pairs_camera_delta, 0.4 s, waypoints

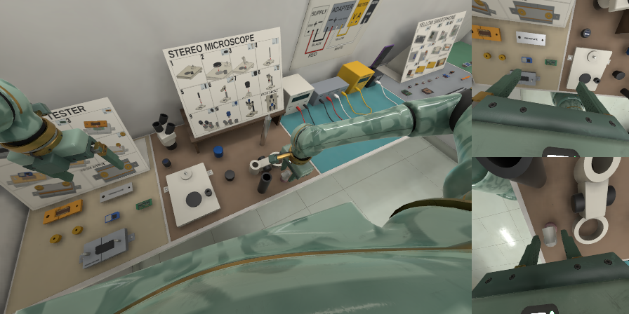R 198 63 601, 1 53 85, -40 -78 48, 42. L -360 34 398, -1 51 86, 96 -24 15, 110. Base. Camera 603, 0 -52 -85

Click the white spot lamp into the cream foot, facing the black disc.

R: position x=+0 y=+6 z=+9 rotation rx=+0.1 ry=-0.1 rz=+0.0 | L: position x=+0 y=-1 z=+0 rotation rx=-0.1 ry=-0.1 rz=+0.1 | base forward=+0 left=+0 turn_left=+0.0
